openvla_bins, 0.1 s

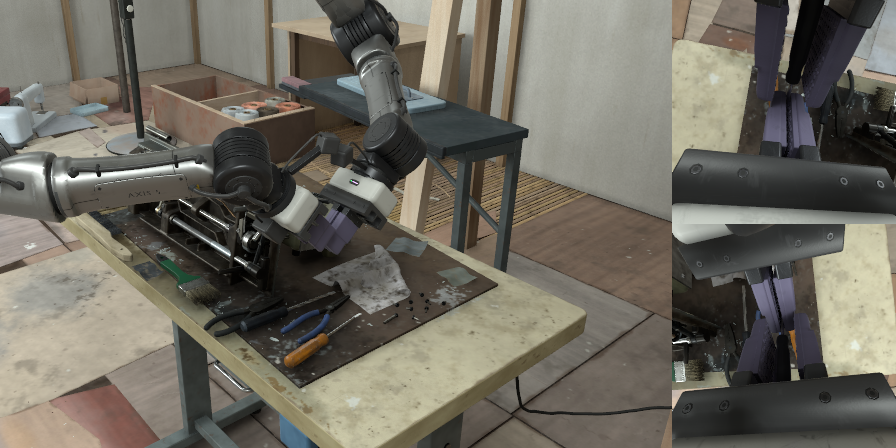R -29 12 993, 50 48 72, 67 32 -67, 21. L -8 24 1022, -55 82 -16, -67 -32 67, 3. Camera 640, 1 -90 -43

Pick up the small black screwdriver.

128 128 128 128 128 128 1 128 128 128 128 128 128 0
